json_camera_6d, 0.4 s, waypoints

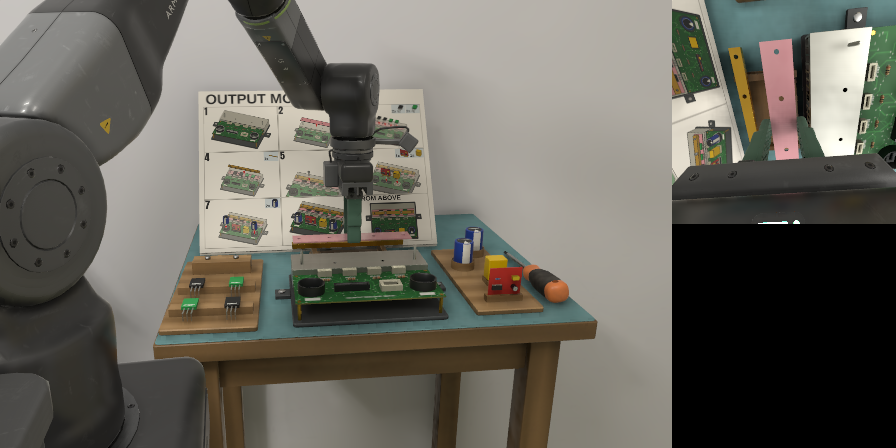R 26 11 940, 0 95 30, 11 30 -95, 31. Base. Camera 360, 0 -95 -30
{"arm": {"position": [0.026, 0.011, 0.940], "rotation": [0.994, -0.037, 0.103, 0.109, 0.301, -0.947], "gripper": 0.031}, "base": [0.000, 0.000, 0.000]}

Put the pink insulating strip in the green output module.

{"arm": {"position": [0.033, 0.008, 0.876], "rotation": [0.994, -0.036, 0.103, 0.109, 0.300, -0.948], "gripper": 0.027}, "base": [0.000, 0.000, 0.000]}
